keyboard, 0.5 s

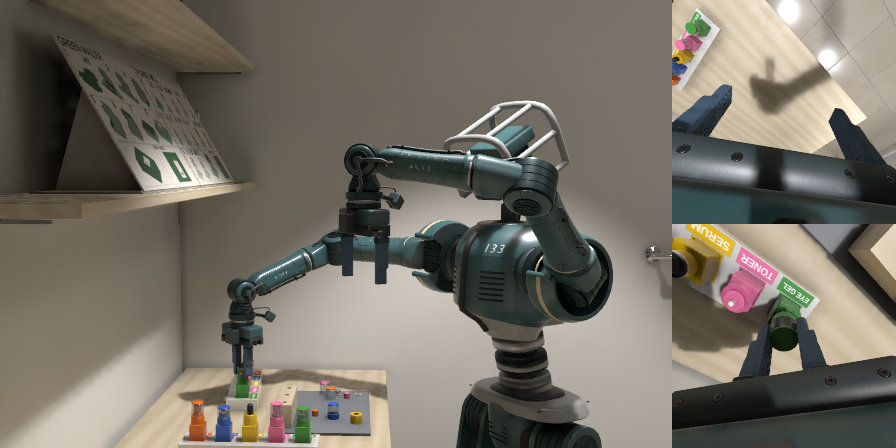R -242 528 2001, 0 100 1, 75 0 -66, 27. L 51 196 1434, 0 100 0, 48 0 -88, 110. Base. Camera 1485, 0 7 100, 100 0 0

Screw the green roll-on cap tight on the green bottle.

R> x5
